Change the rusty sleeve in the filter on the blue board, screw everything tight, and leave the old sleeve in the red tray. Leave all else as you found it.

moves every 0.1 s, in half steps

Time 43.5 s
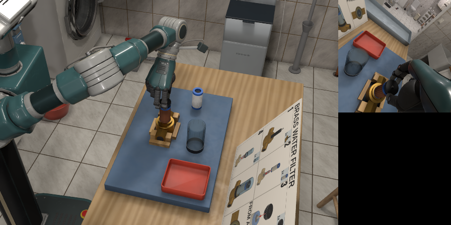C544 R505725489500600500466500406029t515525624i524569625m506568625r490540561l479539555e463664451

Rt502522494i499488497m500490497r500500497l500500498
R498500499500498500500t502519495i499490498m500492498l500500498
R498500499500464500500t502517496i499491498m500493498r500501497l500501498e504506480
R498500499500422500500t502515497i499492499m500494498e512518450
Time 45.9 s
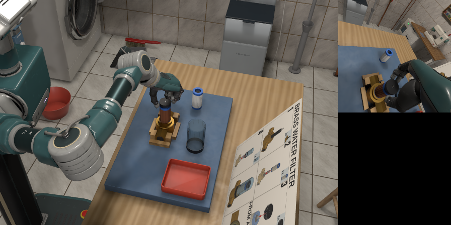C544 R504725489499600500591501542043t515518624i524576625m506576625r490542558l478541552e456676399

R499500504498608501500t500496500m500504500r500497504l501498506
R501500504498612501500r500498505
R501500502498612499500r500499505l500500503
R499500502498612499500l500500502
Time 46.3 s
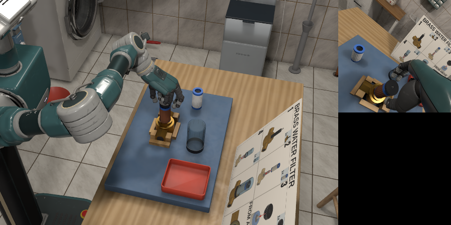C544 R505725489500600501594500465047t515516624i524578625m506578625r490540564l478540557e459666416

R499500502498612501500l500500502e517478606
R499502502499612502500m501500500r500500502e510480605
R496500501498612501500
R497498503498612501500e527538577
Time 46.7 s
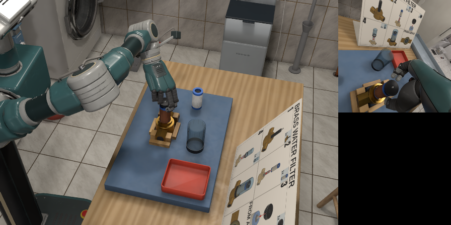C544 R505724489501600500539500408047t515516624i524578625m507578625r490540566l479539559e462662436

R499500502499612502500t500504500i500497500m500496500e520536569
R498504501499612502500t500505500i500491500m500490500e501504573
R496498501498598501500t500505500i500491500m500495500e487482569
R497496503500558500500t500504500i500496500m500495500
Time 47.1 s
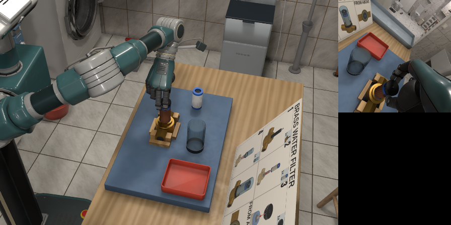C544 R505724489500600499468499405035t515520624i524570625m507571625r490540566l479539559e463664450

Rt500504500i500497500m500497500
Rt500504500i499500500
Rt500502500i500499500m500498499
R498502501500486500500t501513497i499494499m499493498r500500498l500500499
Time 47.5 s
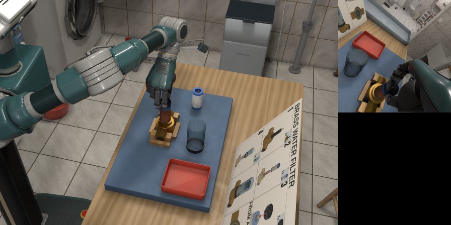C544 R505724489500600500466500406032t515522625i524570625m507570625r490540566l479539559e463664452

R496502499500446500500t502524493i499489497m499489495r500500497l500500497e509510466
R496500499500410500500t502524493i499488497m499488496l501500497e515522439
R498500499500392500500t500523493i499488497m500488496r500500497
R498500501499388498500t500522494m500489497r500500497l501501498e486478433
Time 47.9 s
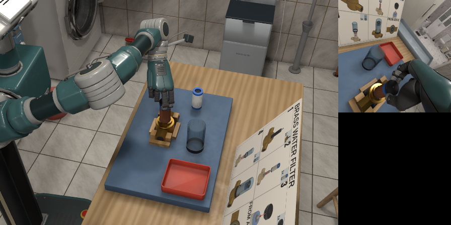C544 R505725489499600500528500404029t516524624i524568625m506568625r491540562l479540556e465666442

R498498501499388498500t500520494i499490498m500490497l500500498
R498500501500388500500t500518495i498491498m500491497r500500497l500500498
R498500501500388500500t499516496i498492498m500492497l500500498
R498500501502388499500t499514497i499493499m500493498r499500497l500501498
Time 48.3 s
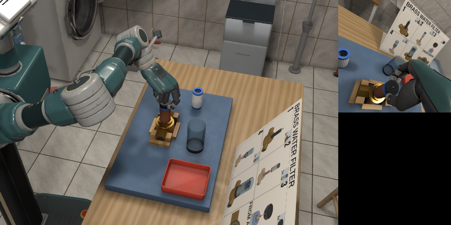C544 R505725489500600499589500453029t516524624i523568625m506568625r491540559l479540553e461663425

R496500501502388499500t499513497i499494498r499501498l500501498
R496498501502388499500t499512497m500494498l500501498
R496500501500390500500t499511497i499494498r500501499
R498498501500392500500r500501499l500501499
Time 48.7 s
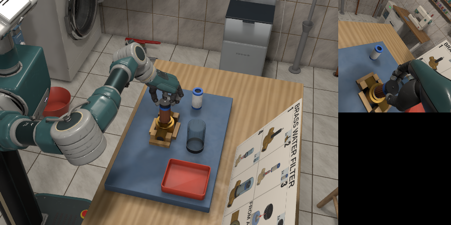C544 R505725489500600499595501531030t516524624i524569625m506569625r490541557l478541551e457671405

R498498501502396499500t499514497i499492499m500492498
R500498500502404499500i499493499r500501499
R500498500502436499500t500505499i500497499m500497499r500500501
R501498502502472499500t500499500i500500499m500500499r500499501l500499500
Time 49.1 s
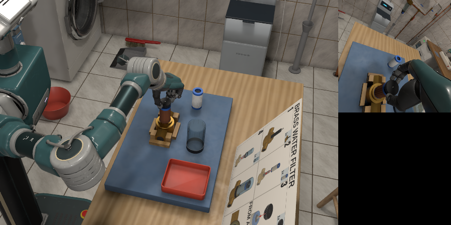C544 R505725489500600499564500577031t516524624i524569625m506569626r490541557l478542551e456682396

R499498502t500498500i500501500m500501500
R499496502501506502500t500498500i500502500m500502500
R498498501501538502500t500498500i500502500m500502500
R497500503501572502500t500495500i500505500m500506500l501500501
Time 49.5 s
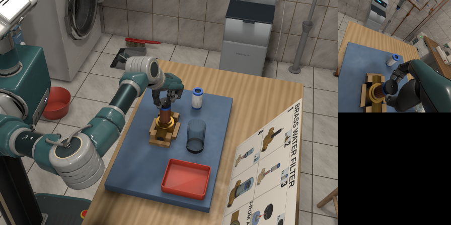C544 R505725488499600500576501565036t516521624i524573625m506572626r490540558l478541551e456681396

R495500506500594500500t499495500i500507500m500506500r500500502l500500503
R497500505498606501500t499496500r500500506l500499503
R499500504498610501500i500502500l501498506e514438583
R501500502498612501500r500499503
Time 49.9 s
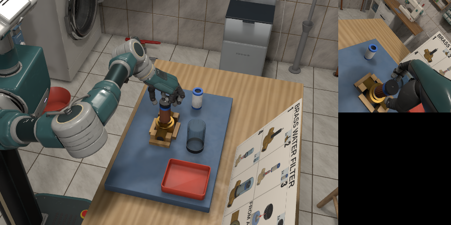C544 R505725489499600500600501496046t515517624i524578625m506577626r490540563l479539556e458669408

R499500502498612499500t500499500r500500502l501499504
R499500502498612501500r500500502
R499500502498612501500
R497500503498612501500r500500502e513488600
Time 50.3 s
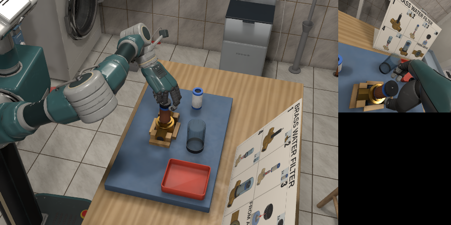C544 R505724489500600500566500425047t515516624i524578625m506577626r490540565l479539559e461663428

R497502503498612501500e518510589
R497500503500612500500t500501500m500499500e525538572
R496504501501612502500t500505500i500494500m500495500e512524569
R498502499499610502500i500490500e493492575
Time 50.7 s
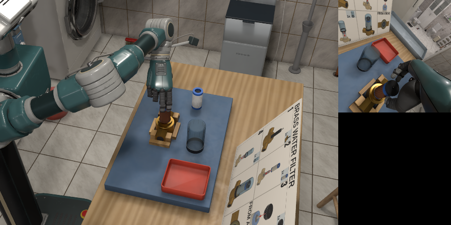C544 R505725489500600500492500400041t515518624i524575625m506575626r490540566l479539559e465666444

R497496503500582500500t500505500i500495500m500494500e487482560
R497496503500540500500t500504500i500495500m500494500
Rt500504500i499500500
Rt500504500
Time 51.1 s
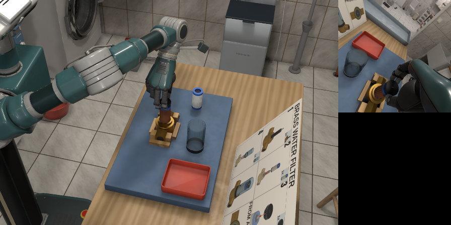C544 R505724489500600500465500406032t515522625i524570625m506569626r490540566l479539559e463664452

Rt500507498i499496499m500496498r500500499
R498502501500472500500t501518496i499490498m500491497r500500497l500501498e506506484
R498502501500428500500t502526492i499486497m500487495l501500497e514518454
R498500499500398500500t502524493m500488496r500500497l501500497e515522431
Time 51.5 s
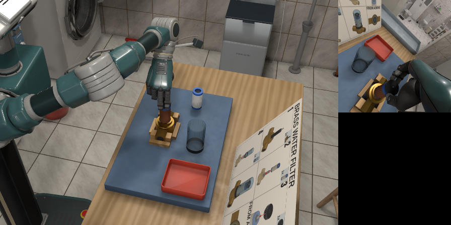C544 R505725489499600500497500400029t516524624i524568625m506568625r490540563l479539557e464665448

R498500501502390499500t501522494r500500497l501500498e500498429
R498500501501390498500t501520495i499490498m500490497r500500497l500500498e482470432
R498500501499388498500t501517496i499492498m500492498r500500497l500500498
R499500502500388500500t501513497i499493498m500494498r500500497l500500498
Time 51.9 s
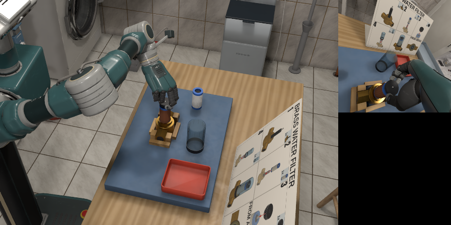C544 R505725489500600500570500428029t516524624i524568626m506568626r490540560l479539554e462662433

R499500502500390500500t500510498i499495499m500495498l500501498e487518400
R498500501500390500500t500507499i499496499m500496499r500501498l500501498
R496500501500390500500t500506499
R496500501500390500500i499496499m500497499r499501499l500501499
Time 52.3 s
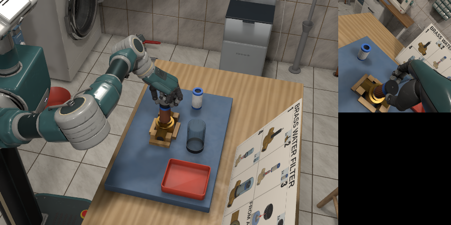C544 R505725489500600499600500500030t516523624i524569626m506568626r491540558l479540552e459667412

R496498501502390499500t499506499r499502500l500501500
R498500501502392499500t499507499
R498500501502398499500t499508498i500495499m500495498r500502500
R499498502502416499500t500505499i500497499m500497499r500500499
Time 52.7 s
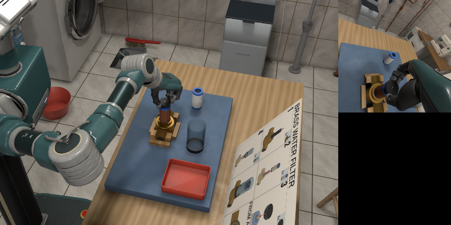C544 R505725489501600499573500568030t516524624i524569626m506568625r490542558l478541552e456679397

R499498502501452502500t500501500i500499500m500499500r500499500
R499498502501484502500t500499500i500501500m500501500
Rt500498500i499501500m500502500
R498498501500516500500t500497500i499502500m500502500
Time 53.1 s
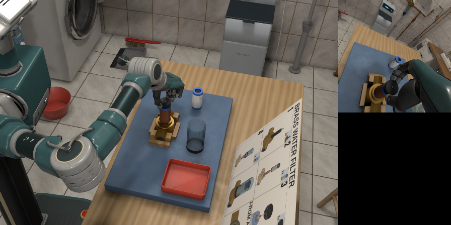C544 R505724489500600500564500577034t516522624i524571626m506571626r490541558l478541552e456683396

R499498502500552500500t500497500i500503500m500502500
R497500503500582500500t500493500i500507500m500508500r500500502l500500502e496440530
R497500505500600500500t499495500m500507500r500498503l501498503
R499500504498608501500r500499506l501497503
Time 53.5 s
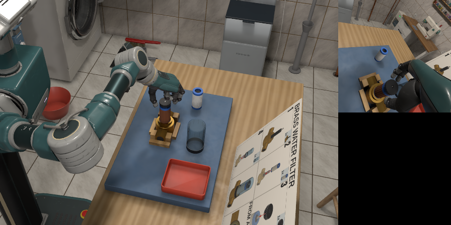C544 R505724489500600500596500527047t515516624i524578626m506578626r490540560l479540554e456673401

R499500504498612501500i500501500l501498503
R499500502500614500500
R499500502500616500500i500499500r500500502l500500502
R499502502498618501500r500500502e520478611
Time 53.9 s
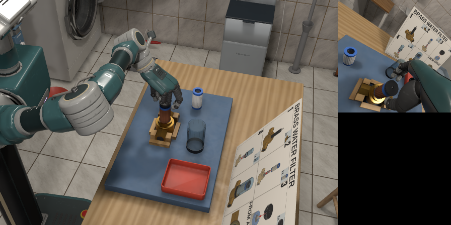C544 R505724489500600501586500448048t515515624i524578626m506578626r490540565l479538557e460664420

R497502503497618503500l500500502e514482611
R497500503499618502500t500502500i500498500m500497500l500501502
R497500503498616501500t500508500i500494500m500494500e528540579
R496502501499614502500t500505500i500494500e519532572
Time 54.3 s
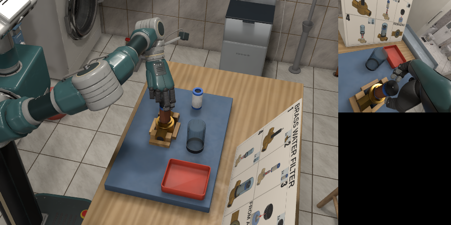C544 R505724489500600500519500402040t515519625i524574626m506574626r490540566l479539559e464665440

R498502501499578502500t500505500i500494500m500494500
R496496501500534500500t500504500i500495500m500495500e497494526
Rt500507499i500495499m500495498
Rt501519495i499490497m500491496r500500497l500500498
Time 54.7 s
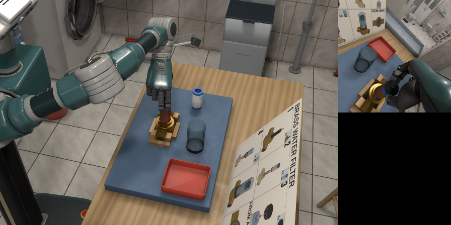C544 R505724489500600500494500400031t515523625i524569626m506569625r490540566l479539559e464665446

R498500501500496500500t502522494i499489497m500490496l501500497
R498500501500462500500t501520494i499491497m500492497r500500497e506508477
R498500501500418500500i498490497m500491497r500500497l501501497
R498500501500392500500t501519495i498490498r500500497
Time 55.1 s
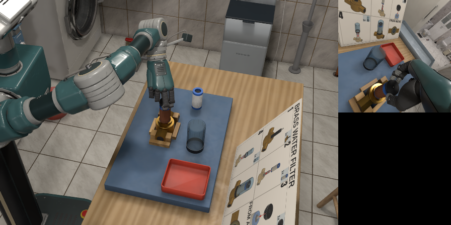C544 R505725489500600500531500405029t516524624i524568625m506569625r490540562l479540556e464666441

R498498501500386500500r500500497l500500498
R498498501500384500500t501520495r500501497l500500498
R498500501500384500500t500519495l500500498
R498500501502384499500t500517496i499491498m500492498r500501497l500501498
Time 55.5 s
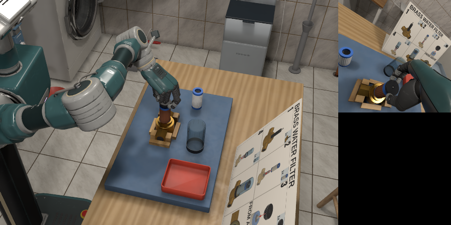C544 R505725489499600499591500459029t516524624i524568625m506569625r490541558l479540553e461664423

R498498501502384499500t500515496i499492498m500493498l500501498
R498498501502386499500t500514497r500501498
R498498501502390499500t500513497i499493498m500494498l500501499
R498498501502394499500r499502499
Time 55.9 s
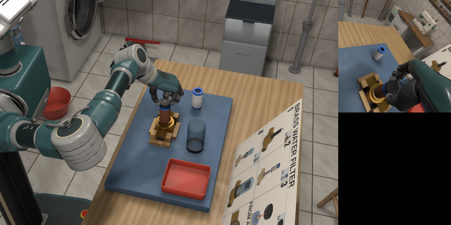C544 R505725489500600499592501538030t516524624i524568625m506569625r490542556l478541551e457673403

R498498501502400499500t499512497
R500498500502418499500t500507499i499496499m500496499r500501500e497548470
R501498502502452499500t500501500i500499500m500499500r501499500
R499498502t500499500i500501500m500501500
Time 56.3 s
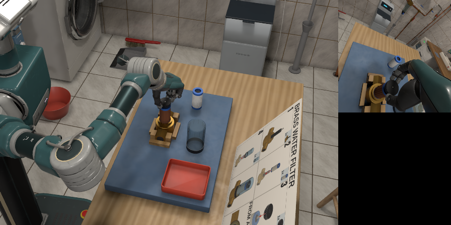C544 R505725489501600499564500577032t516523624i524569626m506570626r490542556l478542551e456683396

Rt500499500i500501500m500502500r500499500
R498498501501516502500t499498500i500502500m500502500
R499498502501552502500t499497500i500502500m500502500
R497498503500582500500t499494500i500508500m500506500r500499502l500499501
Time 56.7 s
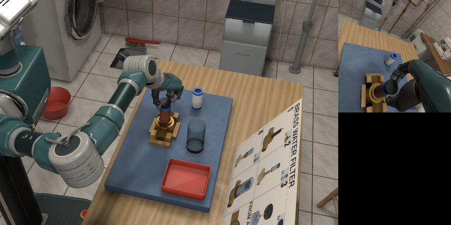C544 R505724489500600500580500560037t516520624i524573626m506572626r490542556l478542551e456680396

R495500506500600500500r500499503l501497503
R497500505500608500500i500505500r500499507l501498505
R499500504498612501500i499500500
R501500502498614501500i500499500r500500504l500500502e520450603
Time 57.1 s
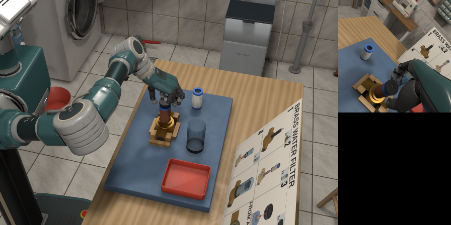C544 R505724489500600500599500487047t515516624i524578626m506577626r490540563l479539556e458668410

R499502502498616501500r500500502l500500502
R497500503498618501500r500500502
R497502503498618501500l500500502e517488608
R499500502499616502500t500502500i500497500m500498500r500500502l500500502
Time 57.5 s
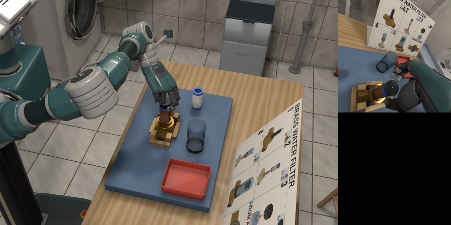C544 R505724489501600500556500417047t515516624i524578626m506577626r490540565l478539558e462663431

R499500502499616502500t500505500i500494500m500495500e526536580
R496502501499614502500t500505500i500494500m500495500e517530572
R496502501498578501500t500505500i500494500m500495500e501506554
R497496503499534498500t500504500i500495500m500495500
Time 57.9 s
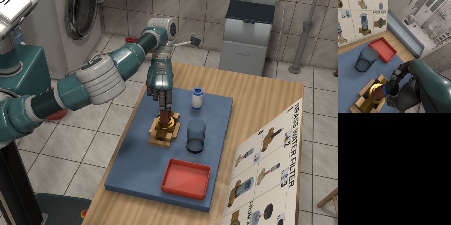C544 R505724489500600499494499400035t515521624i524571626m506571626r490540566l478539559e464666446

Rt500504500
Ri499497499m500498499
R498500501501496502500t501515496i498491497m500493497r500500498l501500499
R498502501501462502500t502525492i498487496m500489495r500500497l501500497e505506475
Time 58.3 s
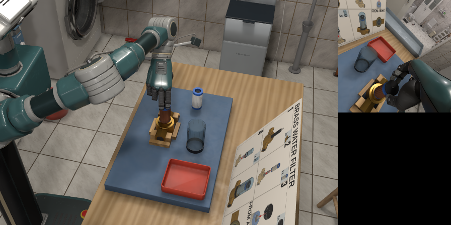C544 R505724489500600500496500400030t515524624i524569625m506569625r490540565l479539559e464666446

R498500501500418500500t502523493i499488497m500490496
R498500499499392498500t502521494i499487497m500490497r500500497l501500497
R498500501499384498500r500500497
R498500501500384500500t501520495i498488497m500492498l500500498
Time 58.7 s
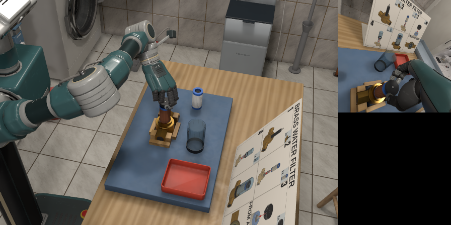C544 R505724489500600500567500425029t516524624i524568625m506568625r491540561l480539555e463664433

R498500501500384500500t501518496i498489498m500493498r499500497l500500498
R498500501500384500500t501516496i499490498l500500498
R498498501500386500500t500514496i499491498m500494498r500501497l500501498
R498500501502388499500t500512497i499492498m500495499l500501498
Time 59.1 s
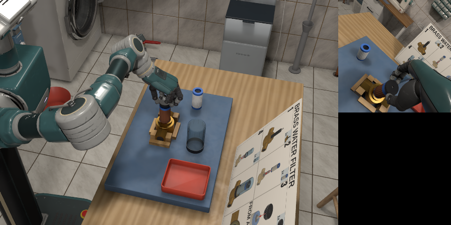C544 R505724489500600499600500499030t516524624i524569626m506568625r490540558l479540553e459667412

R497500503502388499500t500510498i499493498m500496499r500501498
R496498501500394500500r500501498l500501499
R498498501500400500500t500511497
R499500502502416501500t500507499i499495499m500497499r500501500
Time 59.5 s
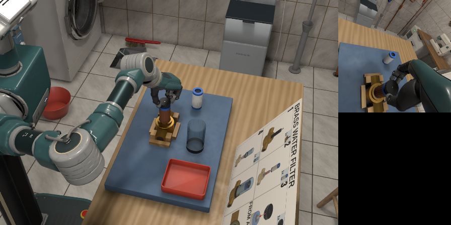C544 R505724489501600499574500567030t516524624i524569626m506568625r490541556l478541551e456679397

R501500502502452501500t500501500i500499500m500499500r500500501l500499500
R499498502t500499500i500501500m500501500r500499501
Rt500499500i500501500m500502500
R496498501501516502500t500498500i500502500m500502500
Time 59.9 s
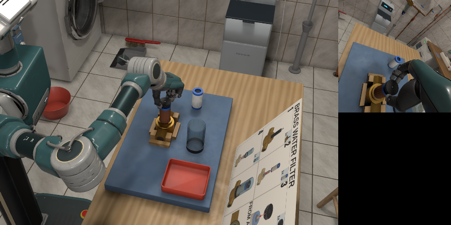C544 R505724489500600500565500576034t516522624i524571626m506571626r491541557l478540551e456683396

R498498501501552502500t500497500i500502500m500502500e493460511
R499498502500582500500t500493500i500508500m500508500r500500502l501500502
R497500505498598501500t499495500i499507499r500498503l501499505
R497502505498606501500i499504500m500505500r500500505
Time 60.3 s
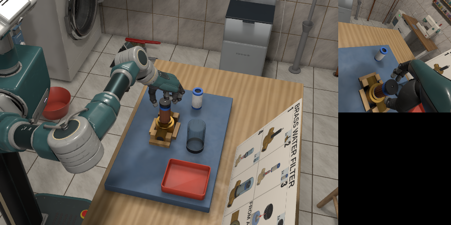C544 R505724489499600500596501527047t515516624i524578625m506578626r491539560l479539555e456673401

R499502504498612501500m500501500r500500504
R499500504500616500500i500499500r500500502l500500502
R499500502498618501500r500500502l500500502
R499500502498618501500r499500502
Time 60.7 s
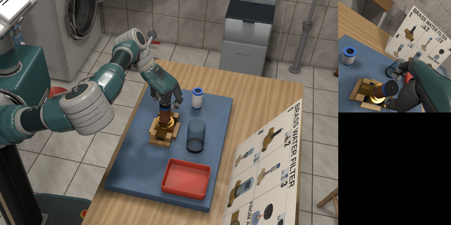C544 R505724489500600501585501447047t515516624i524578625m506578626r491540564l479539558e460664420

R497500503496616501500l500500502e513484609
R497500503498616501500t500502500i500498500m500498500r500500502
R496500501498618501500t500505500i500495500m500494500e526534580
R498502501499614502500e518528574
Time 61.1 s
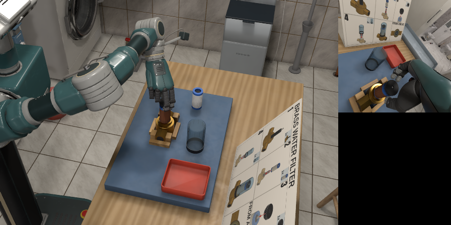C544 R505724489500600500517500402041t515519624i524574625m506575626r490540566l479539559e464665440

R498502501499578502500t500504500i500495500m500494500e501504554
R497496503500534500500t500504500i500495500m500494500
Rt500504500i500495500
R498500499500500500500t500504500i500499500m500499500
